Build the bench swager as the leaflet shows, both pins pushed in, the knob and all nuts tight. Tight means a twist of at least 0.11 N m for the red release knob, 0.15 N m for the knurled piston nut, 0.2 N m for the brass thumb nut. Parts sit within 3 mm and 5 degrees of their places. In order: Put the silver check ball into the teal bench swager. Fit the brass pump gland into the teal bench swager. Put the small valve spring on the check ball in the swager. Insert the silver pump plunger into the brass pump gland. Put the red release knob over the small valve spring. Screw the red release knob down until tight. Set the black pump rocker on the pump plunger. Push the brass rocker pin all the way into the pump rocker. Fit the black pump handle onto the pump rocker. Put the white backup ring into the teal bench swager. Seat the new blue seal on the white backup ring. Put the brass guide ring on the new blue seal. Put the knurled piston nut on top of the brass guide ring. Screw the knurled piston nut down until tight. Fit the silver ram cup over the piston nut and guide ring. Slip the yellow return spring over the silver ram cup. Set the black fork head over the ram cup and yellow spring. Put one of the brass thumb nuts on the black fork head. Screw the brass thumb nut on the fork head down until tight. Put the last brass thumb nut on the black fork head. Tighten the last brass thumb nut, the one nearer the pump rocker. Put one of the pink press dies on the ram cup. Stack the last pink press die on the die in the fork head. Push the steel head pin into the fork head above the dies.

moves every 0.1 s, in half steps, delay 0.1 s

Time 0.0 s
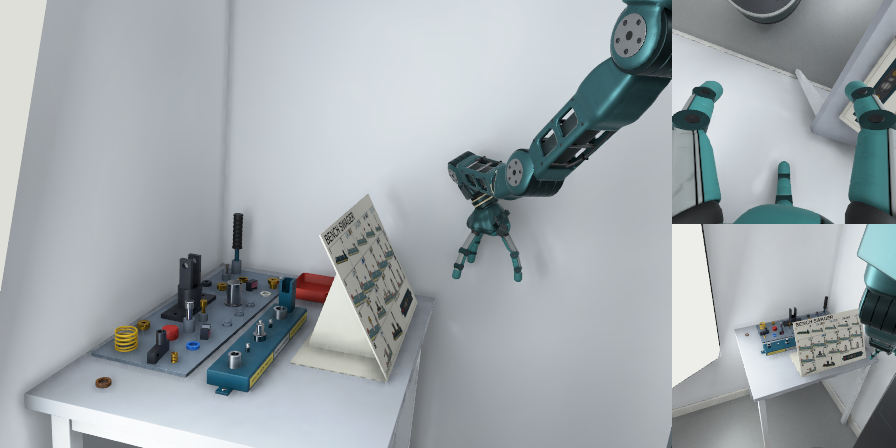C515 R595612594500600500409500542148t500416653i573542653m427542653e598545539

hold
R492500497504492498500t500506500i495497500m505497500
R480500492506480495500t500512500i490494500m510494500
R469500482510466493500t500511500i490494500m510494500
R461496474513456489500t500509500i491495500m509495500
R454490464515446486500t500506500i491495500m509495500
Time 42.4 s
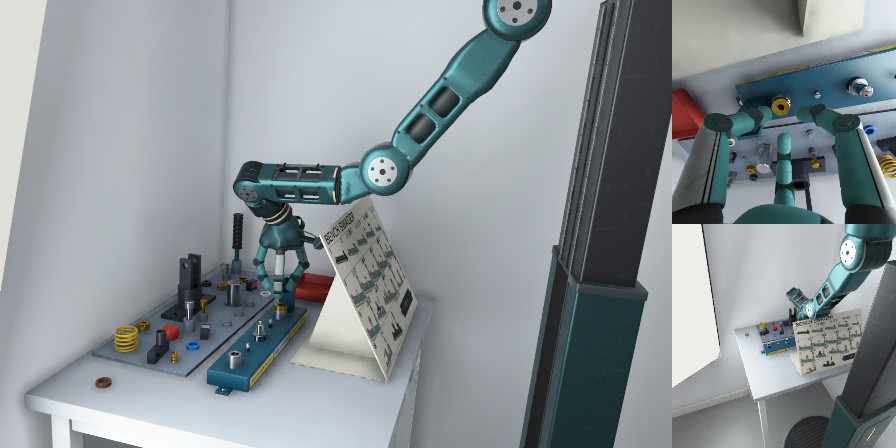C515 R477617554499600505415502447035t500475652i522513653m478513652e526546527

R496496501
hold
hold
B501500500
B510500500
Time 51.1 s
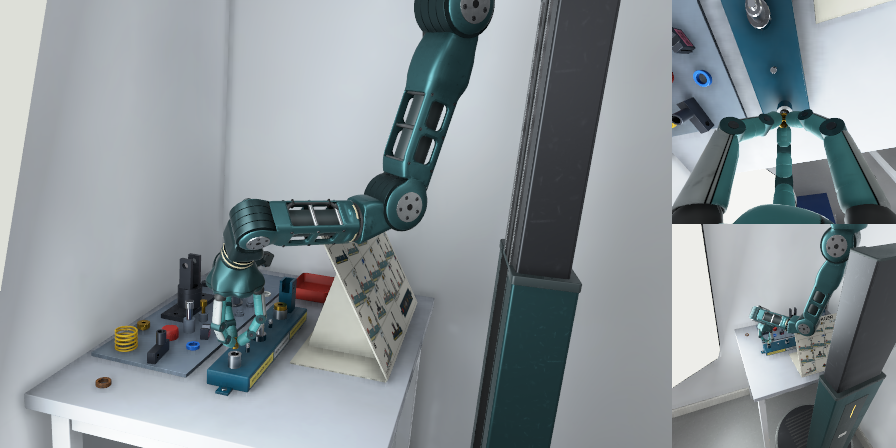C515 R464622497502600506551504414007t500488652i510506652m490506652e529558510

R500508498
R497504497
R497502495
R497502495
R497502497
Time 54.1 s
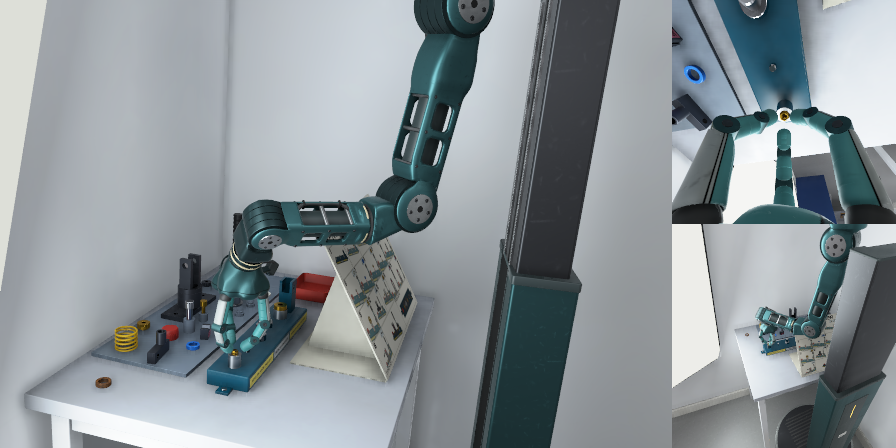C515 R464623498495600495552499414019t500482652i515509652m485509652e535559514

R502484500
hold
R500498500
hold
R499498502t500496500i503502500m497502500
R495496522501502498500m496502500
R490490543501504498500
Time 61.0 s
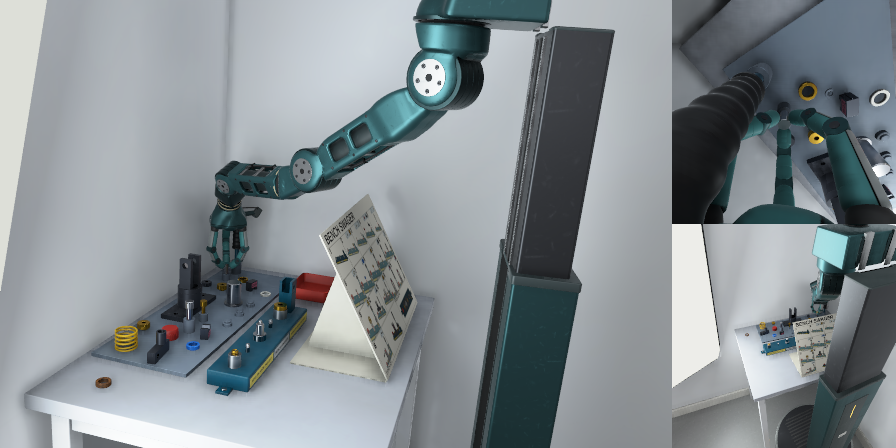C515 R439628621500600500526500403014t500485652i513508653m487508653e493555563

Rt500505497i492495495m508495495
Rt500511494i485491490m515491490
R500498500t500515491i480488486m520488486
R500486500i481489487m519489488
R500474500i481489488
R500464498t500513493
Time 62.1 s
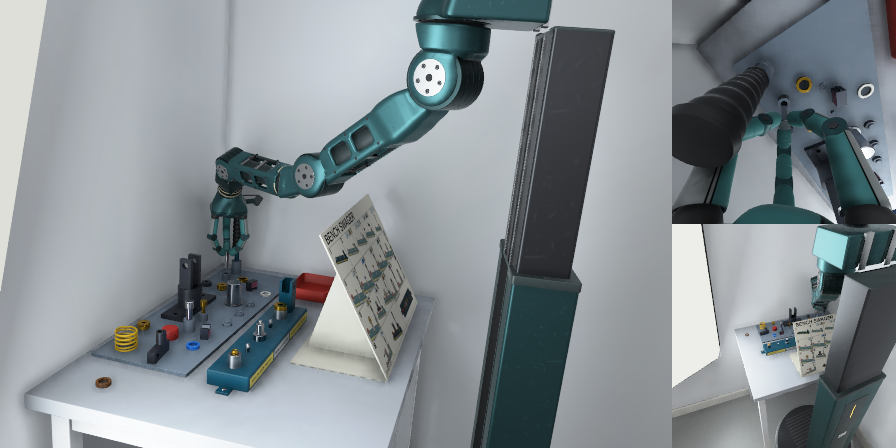C515 R439620621500600500526500403010t500487651i511507652m488507651e495557562

hold
R500492500e500492500
R500478500e500478500
R500462500e500462500
R500450500e500454500
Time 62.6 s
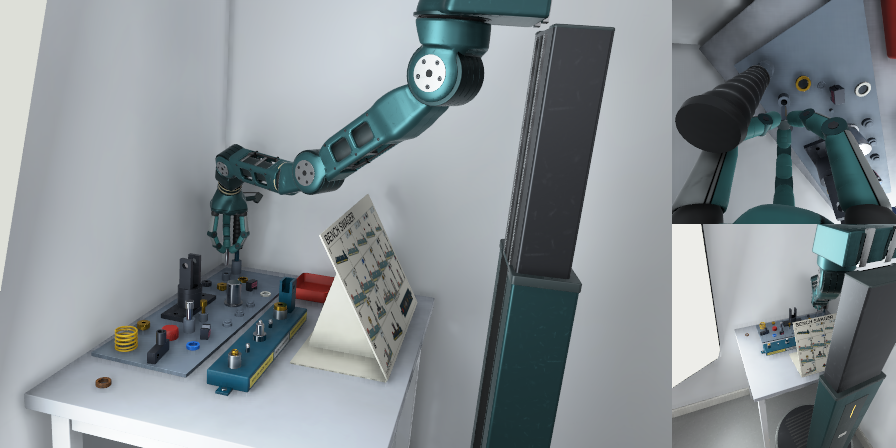C515 R439618621500600500526500403010t500487651i511507652m488507651e495556562

R500442500e500454500
R500448500e500458500
R502454500e500460500
R500460500e500458500
R500460500e500456500
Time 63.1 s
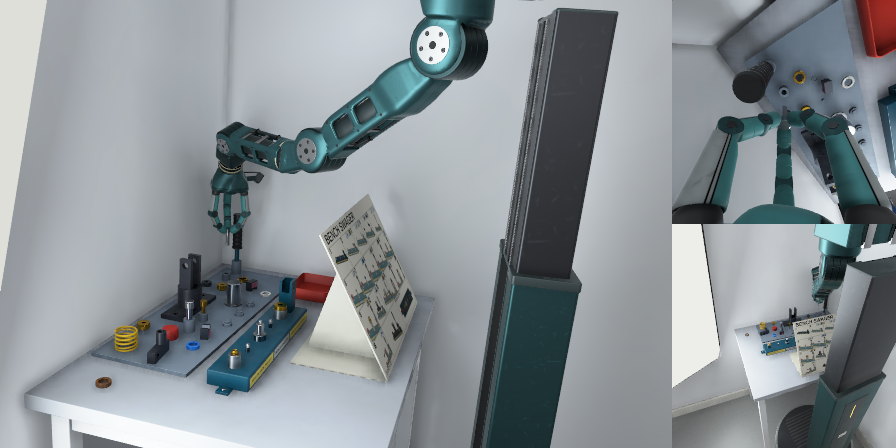C515 R439604621500600500526500403010t500487651i511507652m488507651e495545562

R500458498e500456500
R500454498e500456500
R500456500e500456500
R500460500e500456500
R500470500e500456500
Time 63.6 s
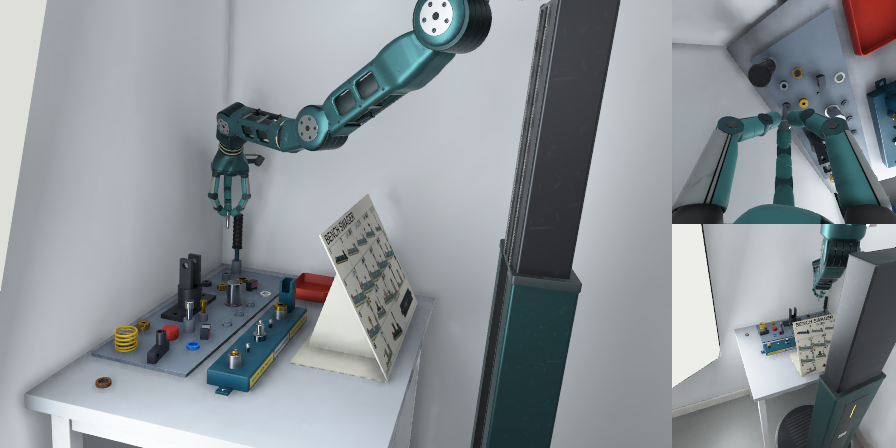C515 R439593621500600500526500403010t500487651i511507652m488507651e495533562

R500484500e500472500
hold
hold
hold
hold
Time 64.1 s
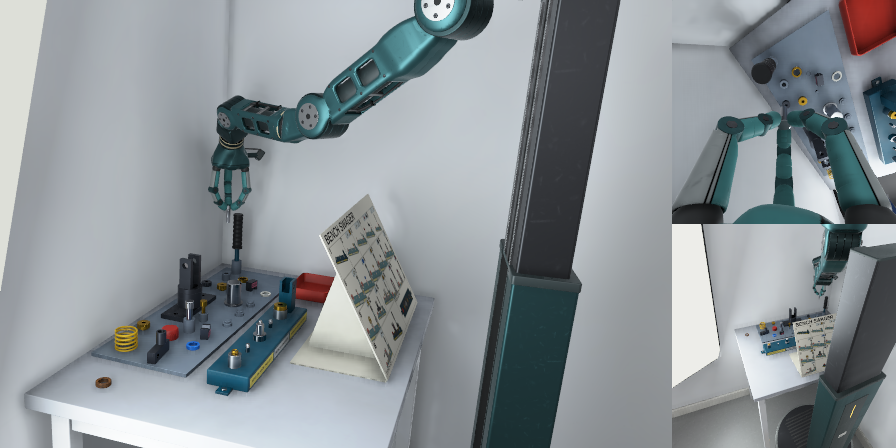C515 R439591621500600500526500403010t500487651i511507652m488507651e495527562

hold
B493500500
B478500500
B462500500
B451500500
B449500500
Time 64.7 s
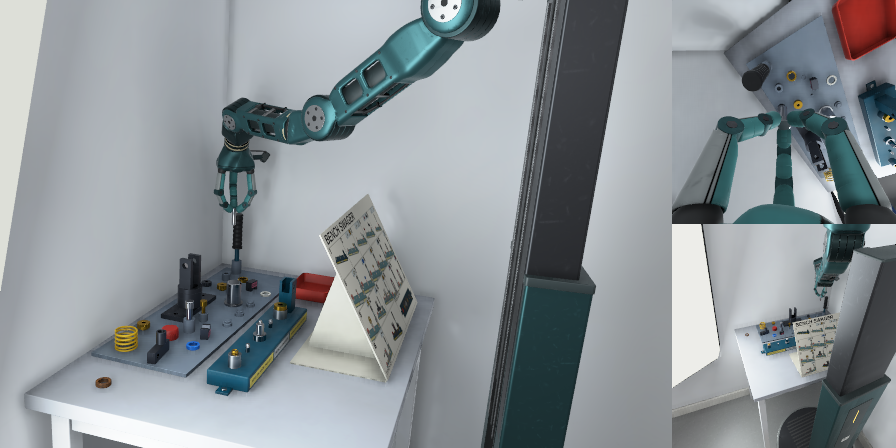C515 R445592620501600500526500403010t500487651i511507652m488507651e502527561

B455500500
B469500500
hold
hold
hold
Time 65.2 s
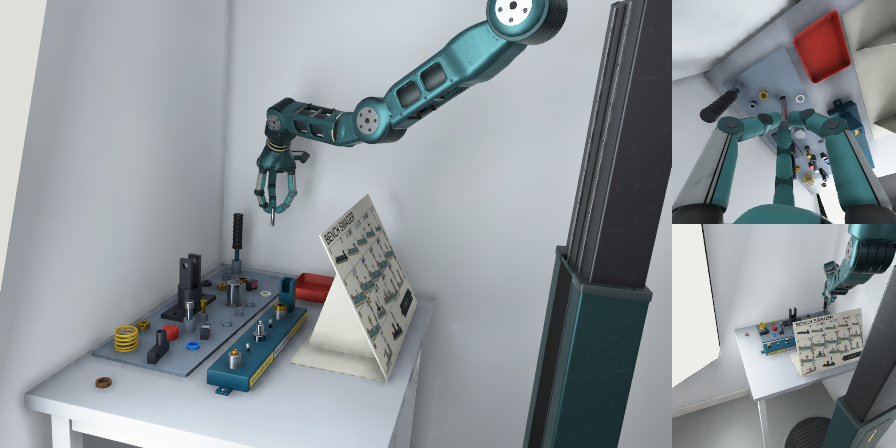C515 R467589616499600500526500403010t500487651i511507652m488507651e521528558

hold
hold
hold
hold
hold
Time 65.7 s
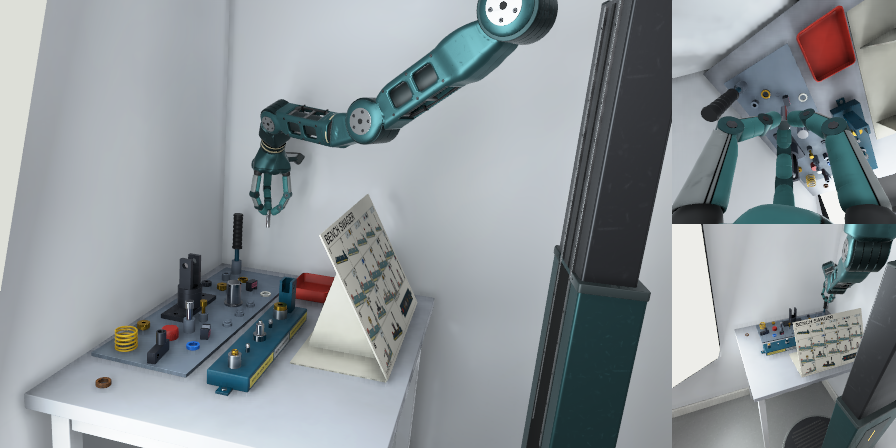C515 R465590616500600500526500403010t500487651i511507652m488507651e520528558

hold
hold
R502498500500502500500
R505488495500508502500
R504480489500518502500
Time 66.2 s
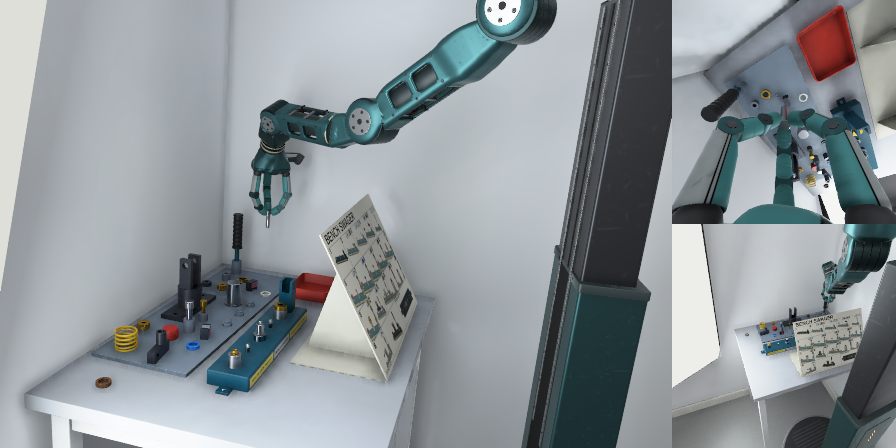C515 R464591617500600500525500403010t500487651i511507652m488507651e520528558

R502488481499534502500
R500500473499546504500
R502510467499558504500
R505514460499568506500
R507516459499572506500
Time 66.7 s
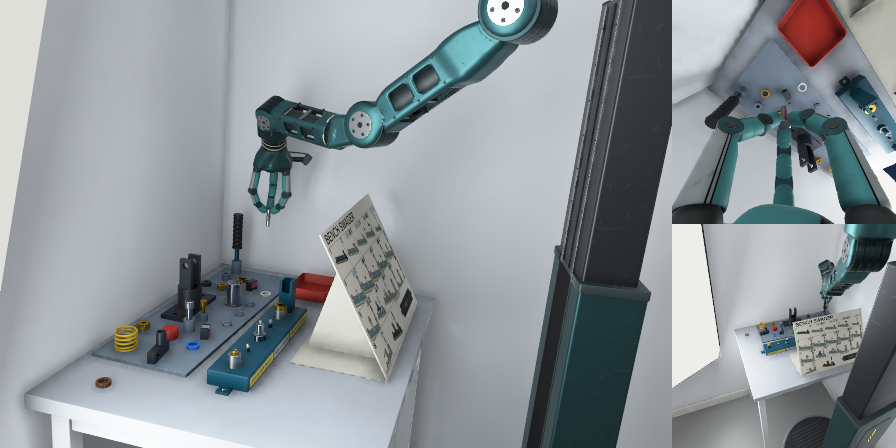C515 R465589611497600500493500400010t500487651i511507652m488507651e519529554

R507518457499574506500
R505516458499574506500
R503518458499574506500
R503520458499574506500
R504520456499572506500
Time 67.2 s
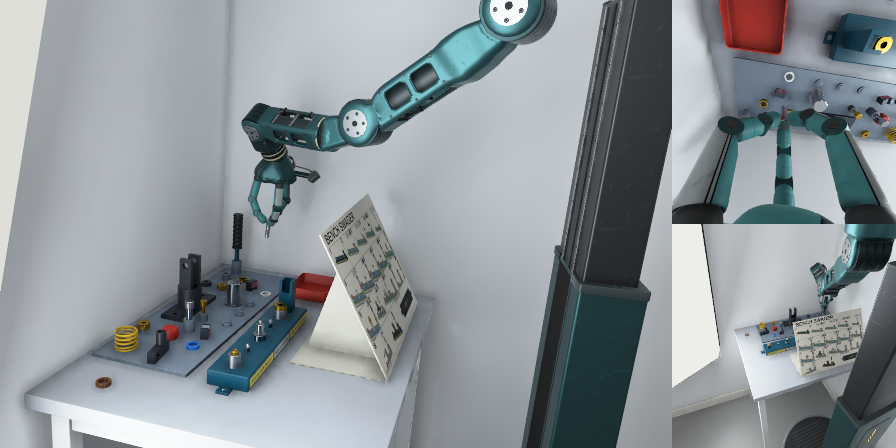C515 R466594601491600504434497425010t500487651i511507652m488507651e516528551

R504518456499572506500
R507518457499574506500
R505518458499574506500
R503520458499574506500
R502518456499574504500
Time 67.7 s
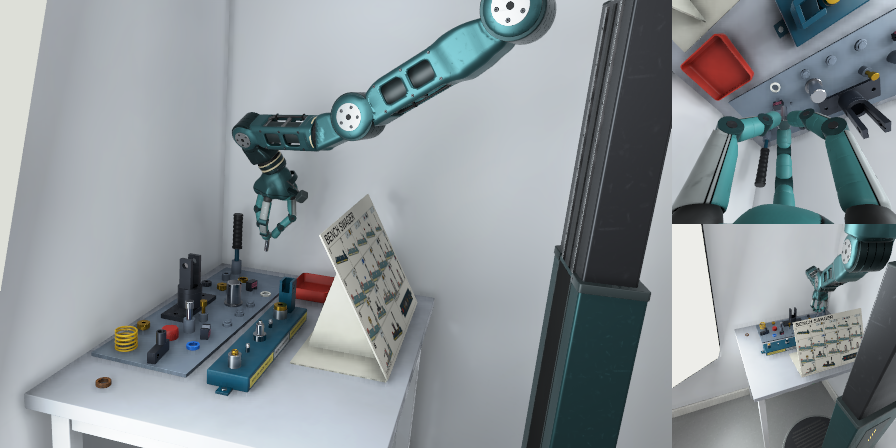C515 R468599589490599510402492481010t500487651i511507652m488507651e512525549

R504518456499574502500
R503518458499574502500
R503518458499574502500
R505516458500574500500
R507516457498574499500
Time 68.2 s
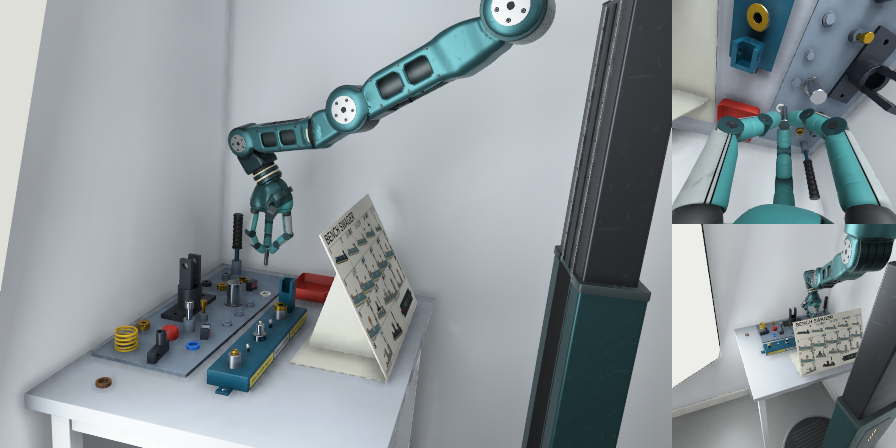C515 R468604578496599515411490545010t500487651i511507652m488507651e510522549

R505514458498574499500
R507512457498574499500
R510510457496574499500
R514506456495574497500
R521504456495572497500
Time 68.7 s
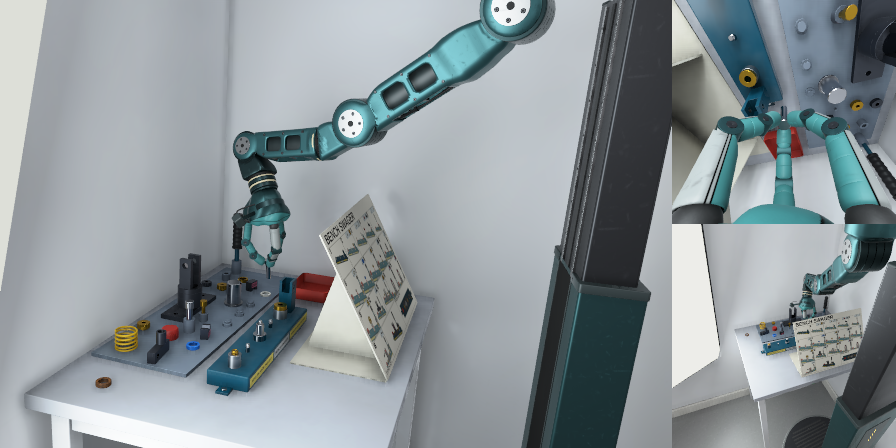C515 R470607567507599512457492590010t500487651i511507652m488507651e515529546

R525504457497570497500
R528506463497562497500
R526508471499552496500
R522518480499538496500
R514526489500524498500
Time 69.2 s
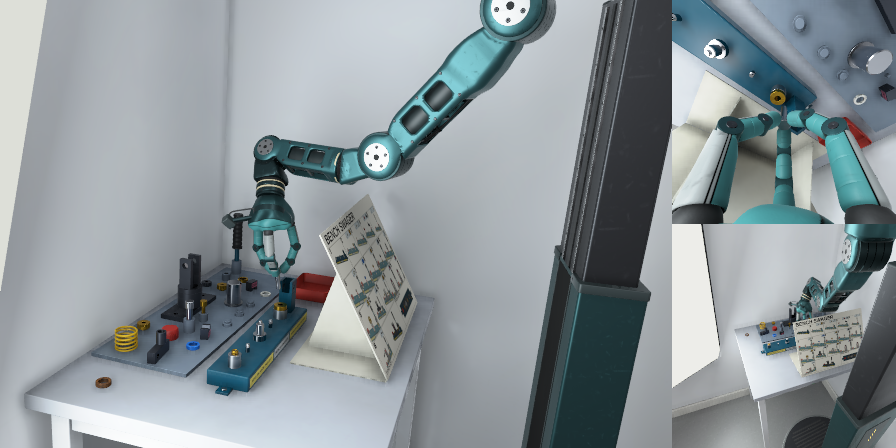C515 R476609557514599503513495599010t500487651i511507652m488507651e528543540

R505520495
R502508500500504500500
hold
hold
R498510500498498500500
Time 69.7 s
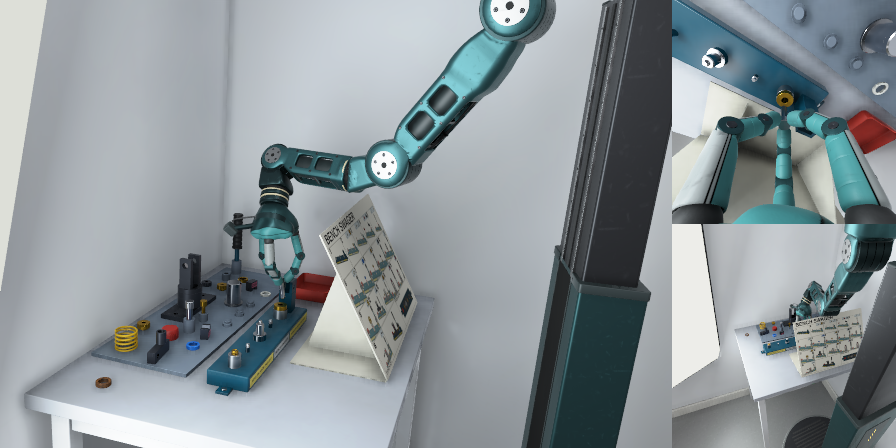C515 R478612555516599501524495597010t500487651i511507652m488507651e530545539

R494518501496500499500
R494518501496500499500
R496512501
R498508499
R498504499
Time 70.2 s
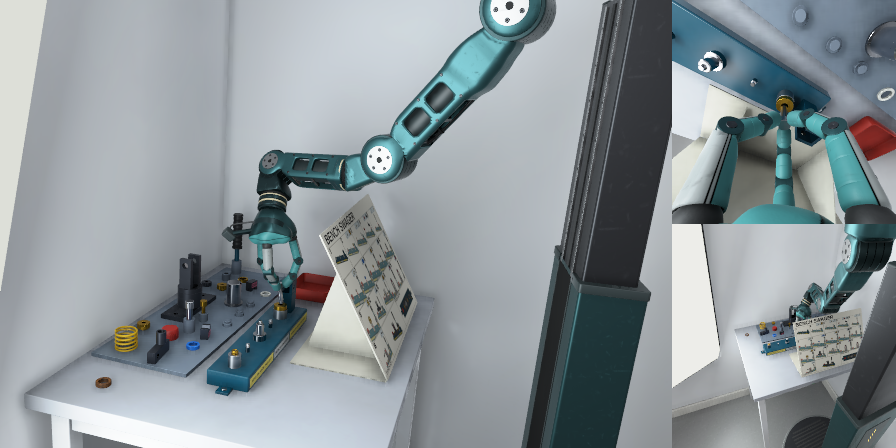C515 R477616555516599499524497597010t500487651i511507652m488507651e528543541

R496502499
R494500499
R494500499
R498502499500500502500
R502504500499500506500
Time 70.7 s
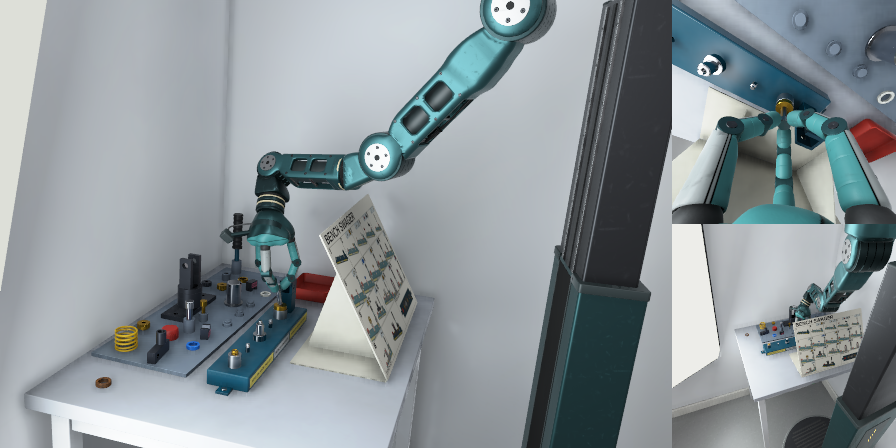C515 R476616555516599499524497597010t500487651i511507652m488507651e527542541

R506504501496500511500
R511502502495500515500
R511502502497500515500
R507502503
R502500501499500502500
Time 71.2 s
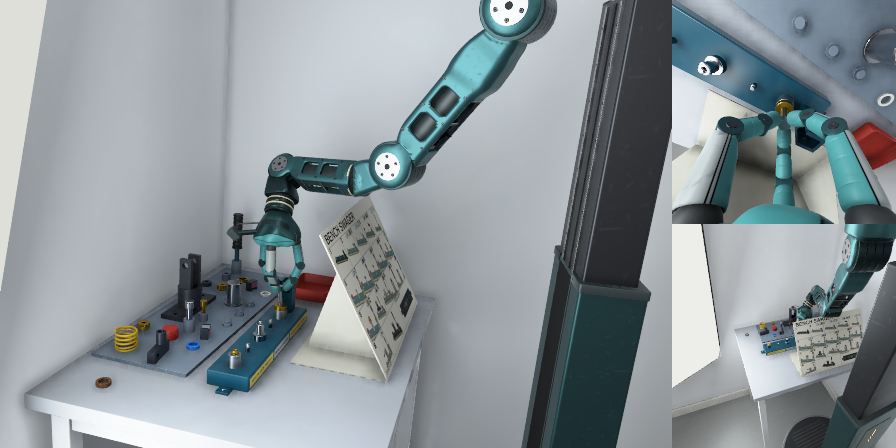C515 R478617555507600497524501597010t500487651i511507652m488507651e533546540

R500500500
hold
R500502500
R502510500500500502500
R502520500499500504500
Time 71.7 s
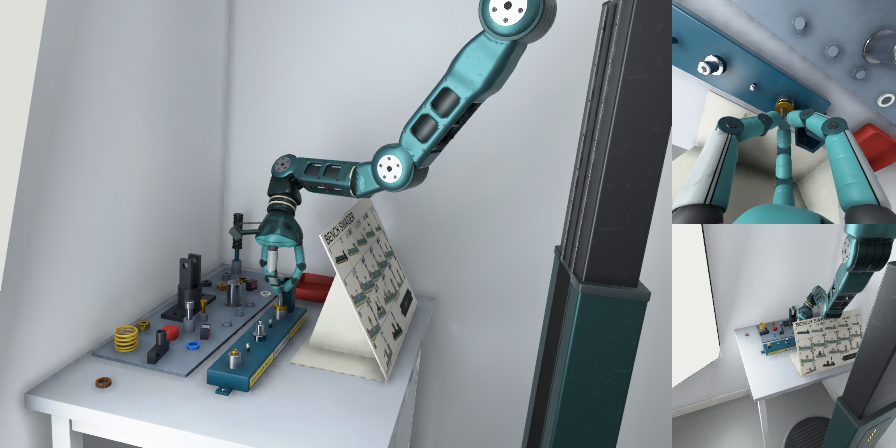C515 R478617555506600496524502597010t500487651i511507652m488507651e534547540

R504528499499500504500
R502526501499500504500
R500516502
R500506500
hold
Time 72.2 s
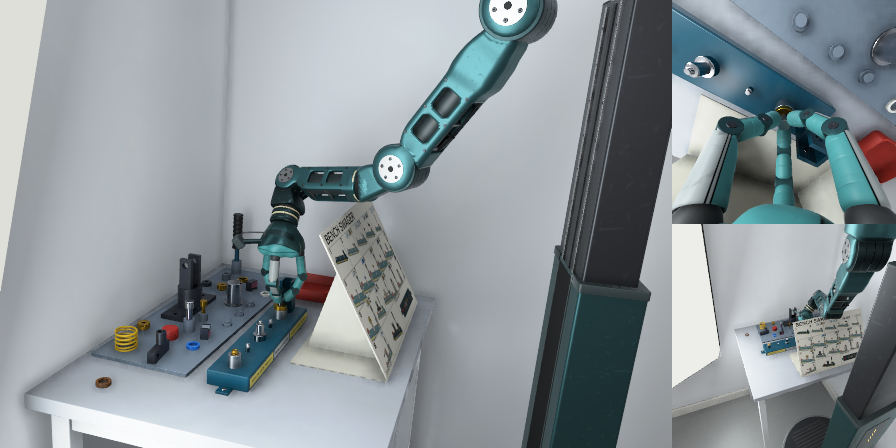C515 R478623555502600496524504597010t500487651i511507652m488507651e534547540

hold
Rt500510495i485492491m514492492
Rt500504499i495497498m505497498
Rt500499500i501500500m499500500
Rt500499500
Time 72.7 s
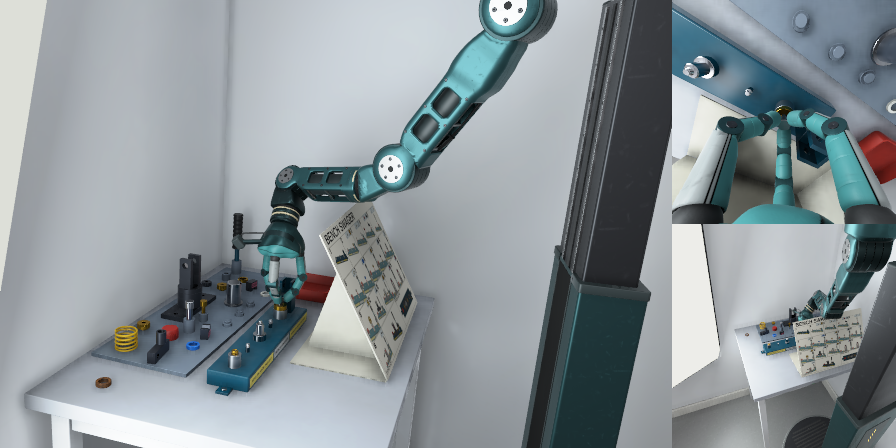C515 R478623555502600496524504597011t500487652i512507652m488507652e534547540

Rt500498499i501501499m499501499
Rt500498499i502501499m498501499
Rt500497500i503502500m497502500
Rt500498500
R500498500t500498501i503502501
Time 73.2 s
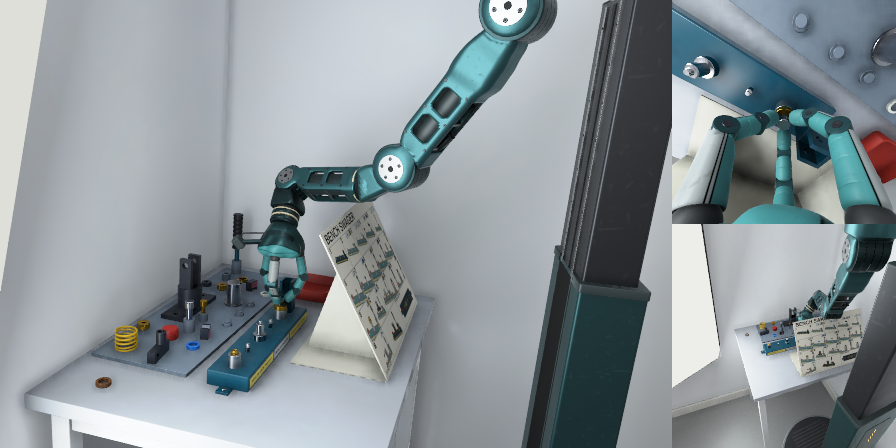C515 R478623555502600496524504597018t500483651i515508652m485509651e534547540

R500488500t500498501
R500476500t500498501m499501501
R500466500t500498500
R500462500
R500476500t500499500
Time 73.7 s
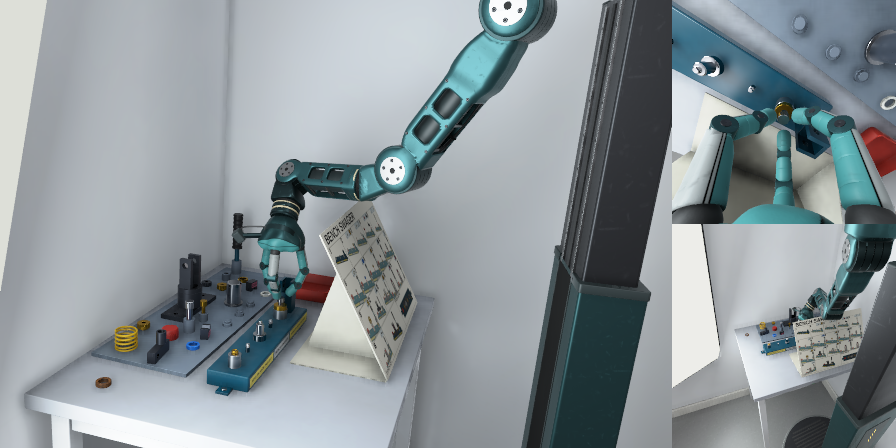C515 R478619555502600496524504597023t500480652i517510652m483510652e535548540

hold
R500500500
hold
R500496500
R500484500
R500470500
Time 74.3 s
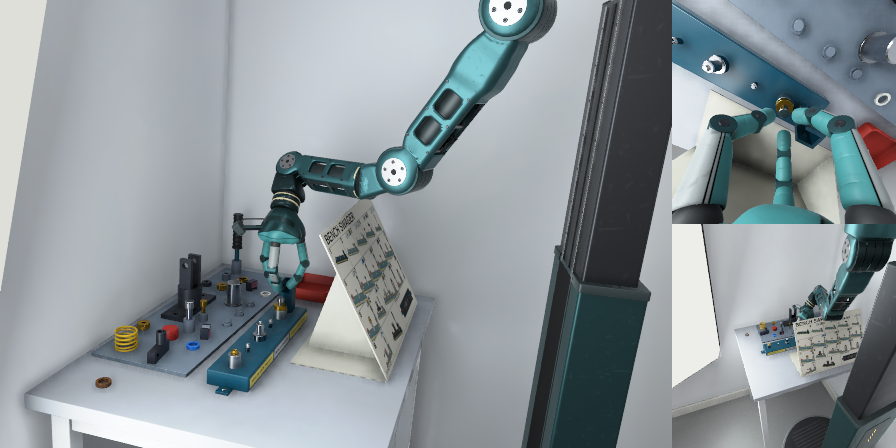C515 R478615555502600496524504597024t500479652i517510652m482510653e536548539

R500464500
R500468500
R500480500
hold
hold
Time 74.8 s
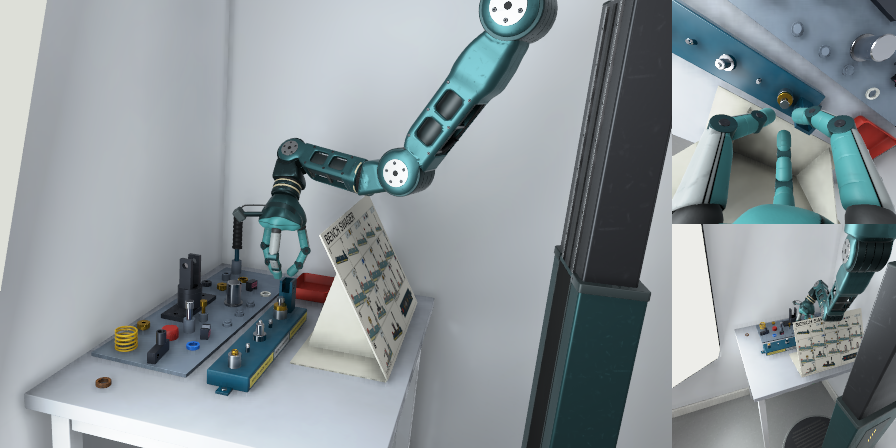C515 R478608555502600496524504597024t500479652i517510652m482510653e537548539

hold
B504500500
B515500500
B532500500
B546500500
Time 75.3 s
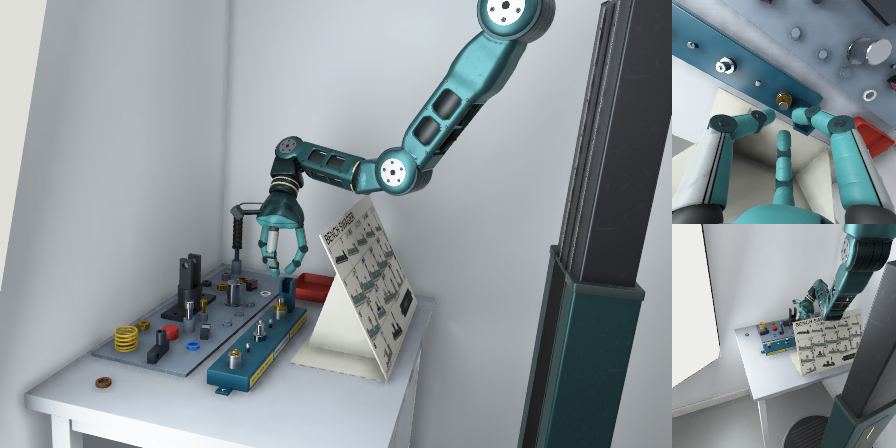C515 R476607556502600496524504597024t500479652i517510652m482510653e534548539

B555500500
B557500500
B553500500
B542500500
B527500500
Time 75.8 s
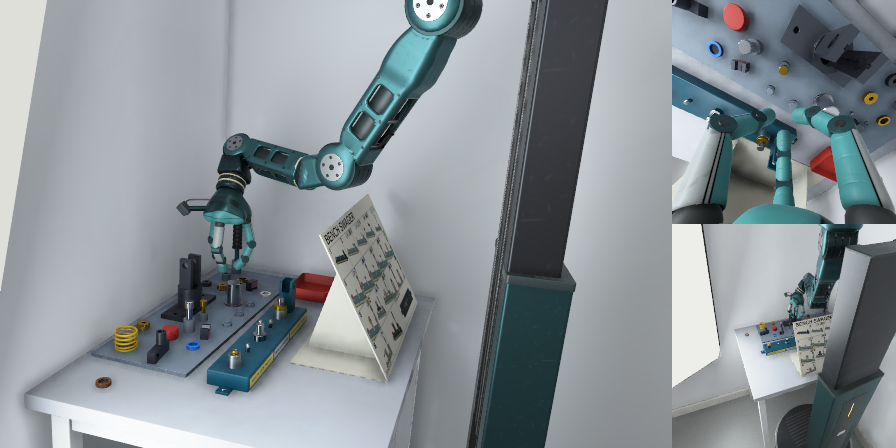C515 R447609561503600496524504597024t500479652i517510652m482510653e508548544

hold
hold
R508496498
hold
hold
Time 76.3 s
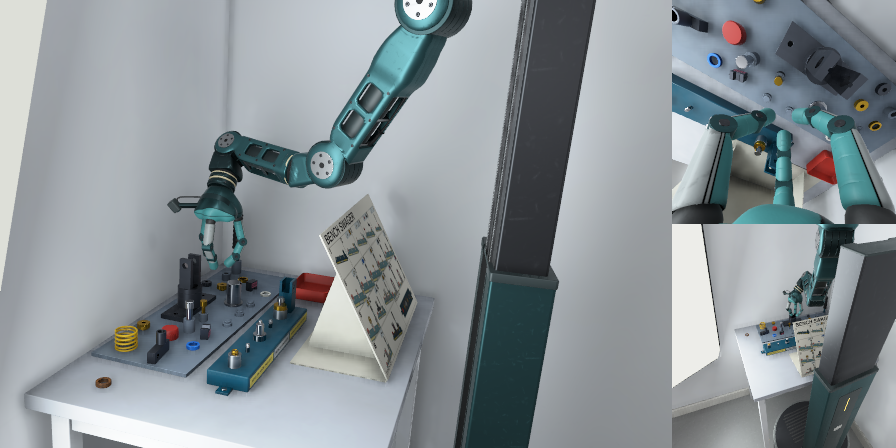C515 R444608561502600496524504597024t500479652i517510652m482510653e502548545

hold
R488508482500508500500t500496500i504502500m496502500
R481514463500518500500t500491500i509505500m492505500
R470520443501528498500t500490500i509505500m491505500
R459528429501536498500
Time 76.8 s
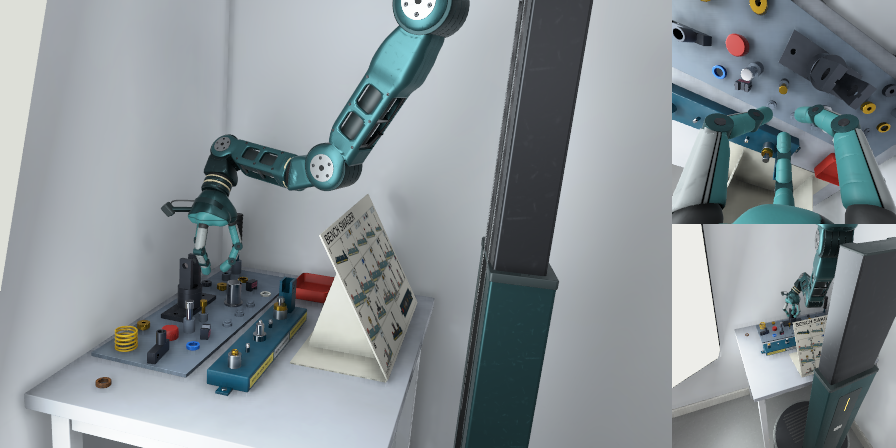C515 R441610557502600496532503595036t500473652i522513652m478513653e502549543

R448536418502544500500
R441542413504548501500
R445546422507544503500
R456548436505536505500
R474548461503524503500
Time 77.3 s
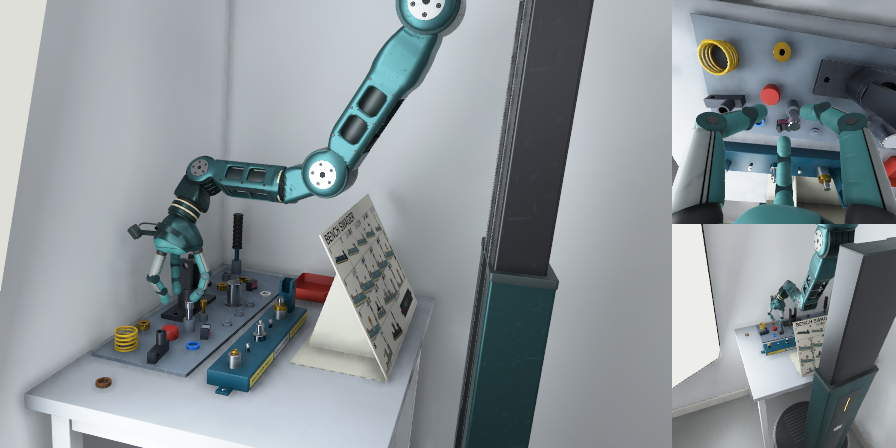C515 R428620537502600499564500576046t500469652i527515653m473516653e500551533

R488544482503512503500
R495528497
R498510499500502502500
hold
hold
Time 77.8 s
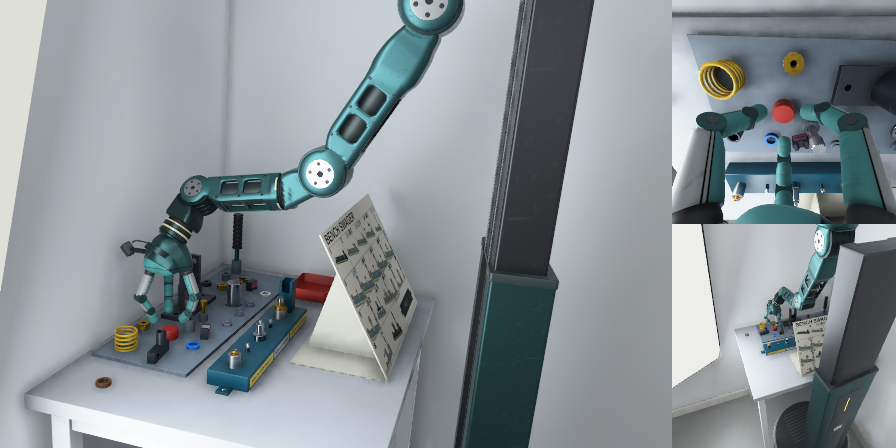C515 R425627533501600500571500570046t500469652i527515653m473516653e498550531

R502512500
R502524500
R502530500500498502500
R500530500
R502526500
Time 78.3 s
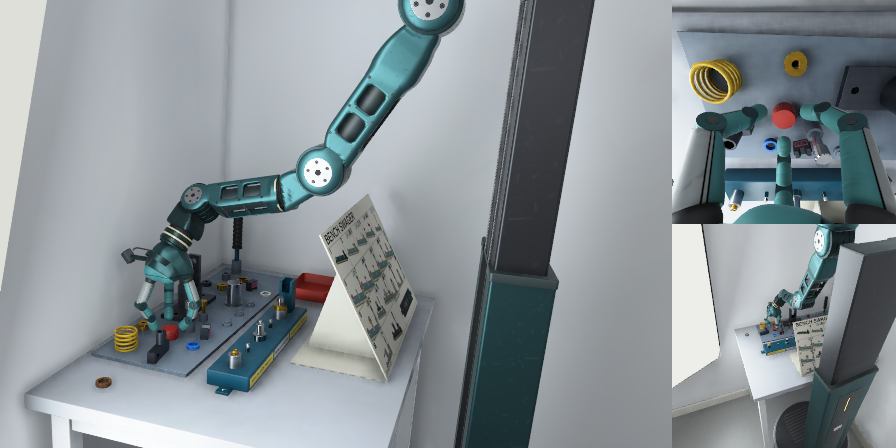C515 R425632533500600500570500571046t500469652i527515653m473516653e497549531

R500520500
R500510500
hold
hold
Rt500502500i498499500m503498500
Rt500504500i496497500m505497500
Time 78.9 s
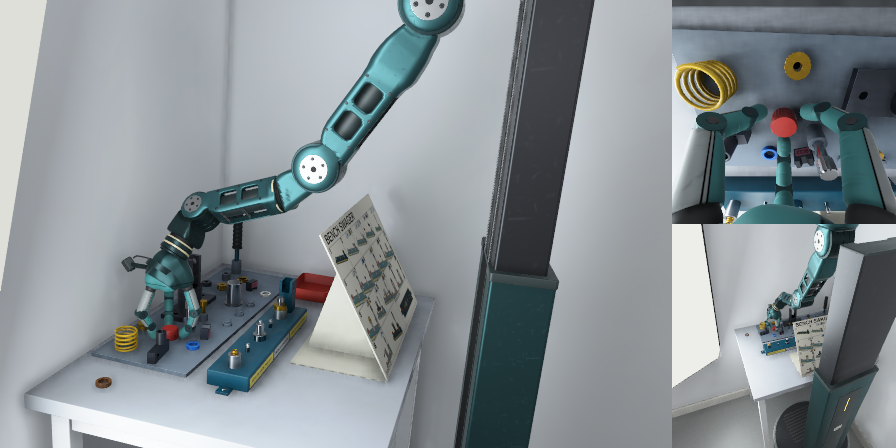C515 R425635533500600500570500571046t500469652i527515653m473516653e495548532

Rt500504500
Rt500504500i496497500m505497500
Rt500504500i496497500m505497500
Rt500504500i496497500m505497500
Rt500504500i495497500m505497499
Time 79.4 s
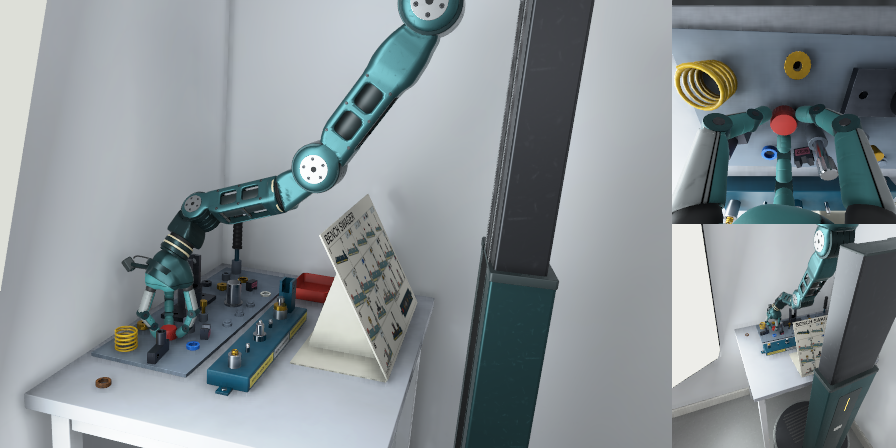C515 R425635533500600500570500571032t500475652i521512653m480512653e495548532

Rt500502499i496498498m505497498
Rt500508497i489493495m512493494
Rt500514494i482489490m519489489
Rt500516493i480488489m521488488
R500490500
R500480500
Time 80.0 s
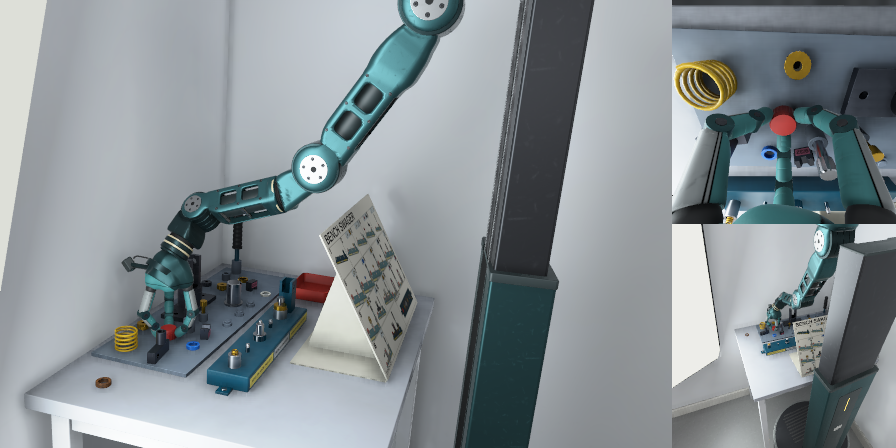C515 R425635533500600500570500571028t500477652i519511652m482511652e495548532

R500470500
R500468500
R500480500
R500492500
hold
